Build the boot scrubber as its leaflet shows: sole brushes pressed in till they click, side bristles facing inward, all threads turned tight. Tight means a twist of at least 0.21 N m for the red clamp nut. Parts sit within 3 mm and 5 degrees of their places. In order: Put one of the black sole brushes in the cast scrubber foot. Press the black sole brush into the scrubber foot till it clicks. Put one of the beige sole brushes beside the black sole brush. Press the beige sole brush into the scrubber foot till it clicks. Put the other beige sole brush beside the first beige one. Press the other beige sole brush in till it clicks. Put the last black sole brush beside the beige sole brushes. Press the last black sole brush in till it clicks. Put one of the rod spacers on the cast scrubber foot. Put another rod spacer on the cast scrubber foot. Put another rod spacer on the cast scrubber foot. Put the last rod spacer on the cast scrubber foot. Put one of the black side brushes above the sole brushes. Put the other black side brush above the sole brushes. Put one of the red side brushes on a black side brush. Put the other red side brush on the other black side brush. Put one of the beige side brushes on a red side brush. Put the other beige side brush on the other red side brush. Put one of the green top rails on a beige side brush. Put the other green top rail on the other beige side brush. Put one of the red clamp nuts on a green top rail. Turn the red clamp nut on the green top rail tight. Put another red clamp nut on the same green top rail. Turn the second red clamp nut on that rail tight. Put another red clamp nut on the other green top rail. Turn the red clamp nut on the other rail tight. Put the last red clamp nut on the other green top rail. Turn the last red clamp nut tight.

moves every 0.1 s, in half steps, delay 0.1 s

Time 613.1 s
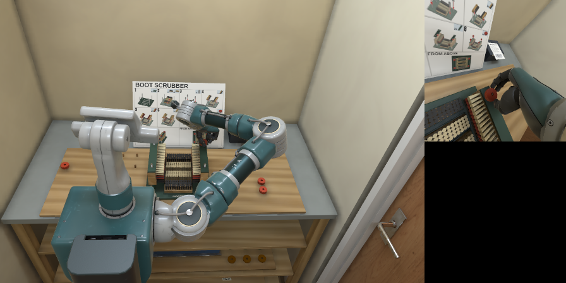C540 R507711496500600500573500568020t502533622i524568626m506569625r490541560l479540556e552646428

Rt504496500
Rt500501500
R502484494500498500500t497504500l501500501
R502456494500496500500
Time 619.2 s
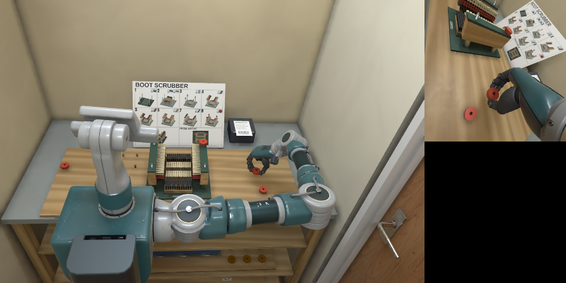C540 R559725474500600501415499553023t515528624i525566625m507566625r490543556l478542551e579666383

R385432476500426500500t502519494i498491497m499490496e484470551
R383434476498426500500e479462563
R381438475498424500500e475464566
R380444473498424500500t502520493i499490497m500489496e466464578
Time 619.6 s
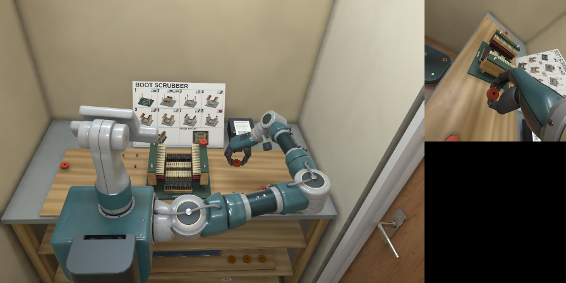C540 R537711470500600501400500505023t515528624i524566625m506566625r490543556l478542551e577661393

R390456474498428502500t502523492i499489497e465468572
R405468479500438502500t502524492m500488495e463470566
R429490483500454502500t502525492i498488497m499487495
R453508489500470500500t502524492
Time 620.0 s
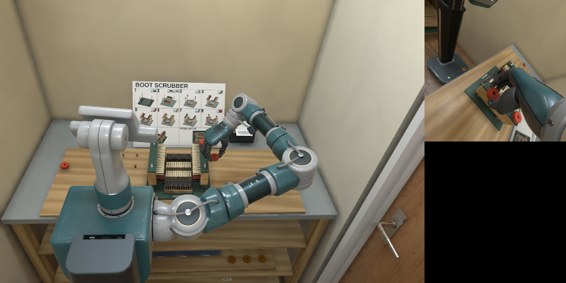C540 R515702466499600501410500457023t516528624i524566625m507566625r490543556l478542551e570654407

R475514492500484500500t501521493i498490497m499489496
R488508495t501515496i498493498m500491497
Rt500514496m500492497
Ri499493498
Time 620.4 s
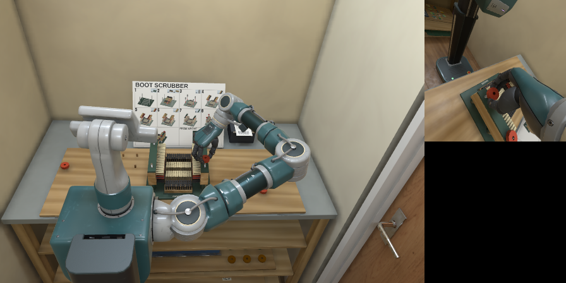C540 R508704464499600501417500444023t515528624i524566625m506566625r490543556l478542551e567653412

R498500498
hold
Rt501515496
R498502498t501516496
R498508498m500491497
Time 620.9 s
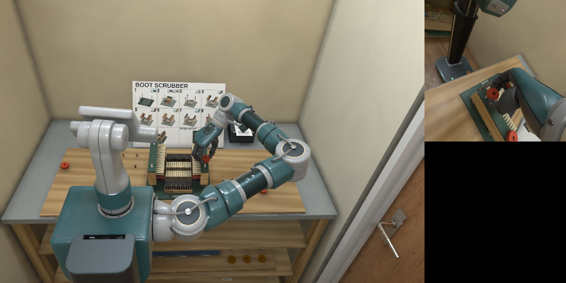C540 R508704464499600501417500444024t515528624i524566625m506566625r490543556l478542551e567653412

R498514498
R498518498
R498516498
R498516498
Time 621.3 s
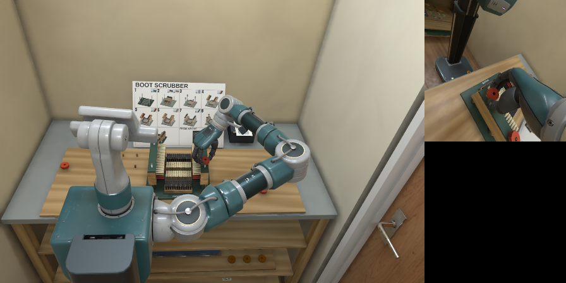C540 R508706464499600501417500444024t515527624i524566625m506566625r490543556l478542551e567654412

R498514498
R498512498
R498506498
R498502498500500500500
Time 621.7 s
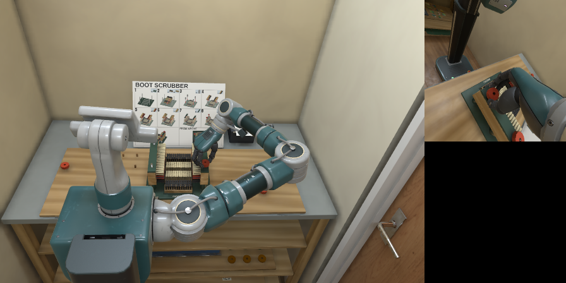C540 R508709464499600501417500444024t515527624i524566625m506566625r490543556l478542551e567655412

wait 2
Rt501508498i499496499m500496498
Rt499500500i500499500m500499500
Rt500499500i500501500m500501500
Rt500498500i500502500m500502500
Rt500498500i500502500m500502500
Rt500498500i500503500m500503500
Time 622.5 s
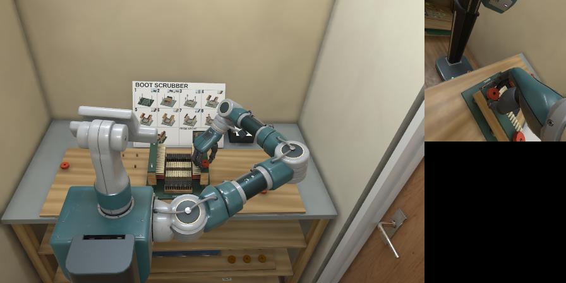C540 R508710464499600500417500444028t515525625i524568625m506568625r490543556l478542551e567656412

Rt500494500i500506500m500506500r500500503l500499503
Rr500499504
Rr500498507l501498506
hold
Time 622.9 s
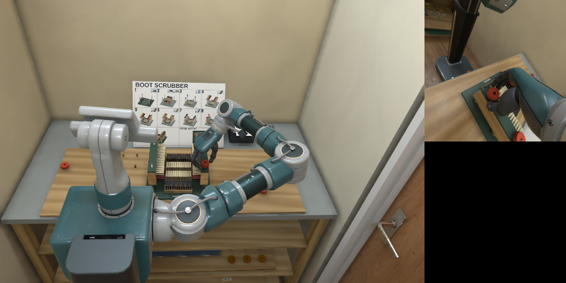C540 R508710464499600500417500444039t515520625i524574625m506574625r490542559l478541554e567656412

Rr500501503l500500503
Rr500500502l500500502
R493498483r500500502l500500502
R485496461i499500500r500499502
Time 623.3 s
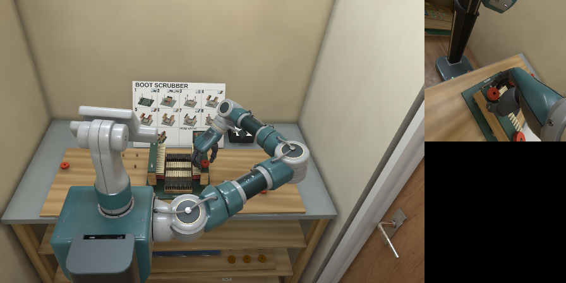C540 R508710464499600500417500444040t515519624i524575625m506574625r490541564l478540558e567656412

R474496450
R465498455e507494486
R456500473t501508499
R452498497t498511499
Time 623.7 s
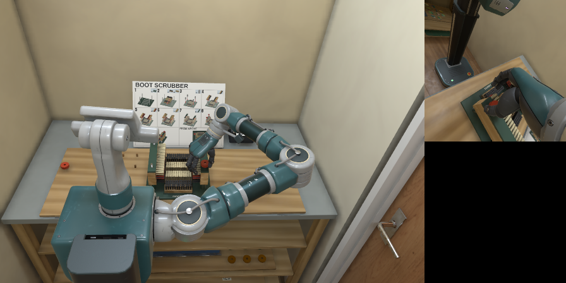C540 R504710456499600501417500445048t518511625i523575625m506574625r490541565l478539559e569656408

R459500519t495511499
R477500538t492506499
R501502542t493500500
R524500534t497497500
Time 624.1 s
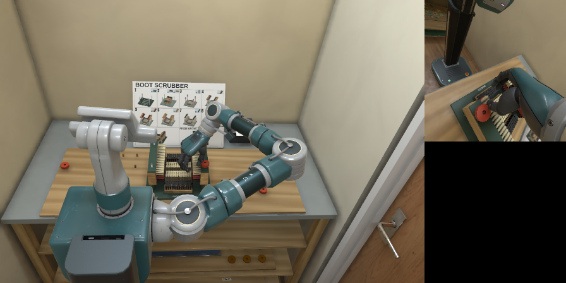C540 R497710461499600500417500444034t515525623i523575625m506574625r490541565l478539559e566654414

R535500515t500495501
R540500495t503493501
R532500476t505494501
R519500459t508495501
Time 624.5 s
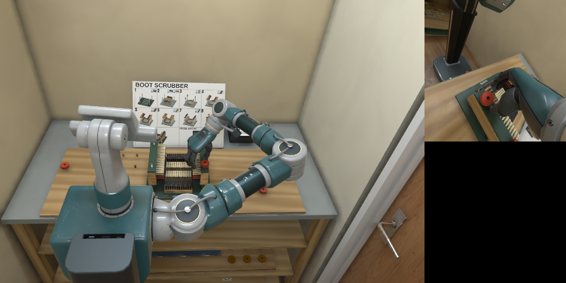C540 R504710464499600501417500444040t508519624i523575625m506574625r490541565l478539559e566655414

R497500454t510500501e516500473
R475498458t509506500
R458498477t506509500
R452500499t502510499
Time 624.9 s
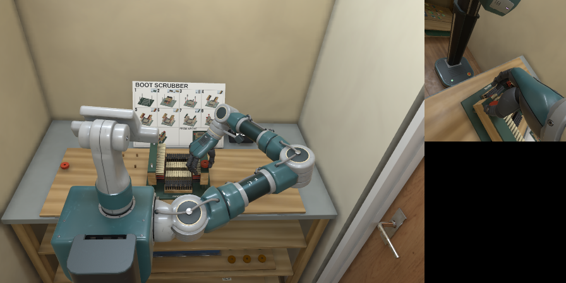C540 R504710456499600501417500444047t519512625i523575625m506574625r490541565l478539559e570655408

R461500519t498509499
R477500534t494505500
R499502540t492500500
R521502536t491495501
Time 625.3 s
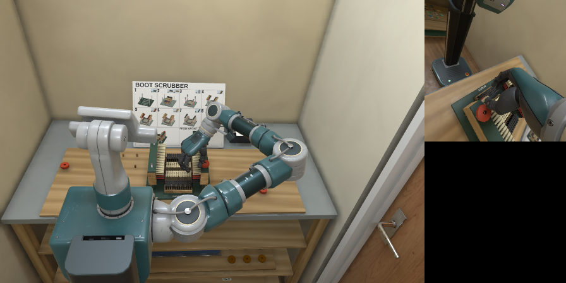C540 R497710460499600500417500444032t521528623i523575625m506574625r490541565l478539559e566654414

R537502519t493491501
R544502497t496488502e513502481
R536502477t500488502
R519500459t505490501
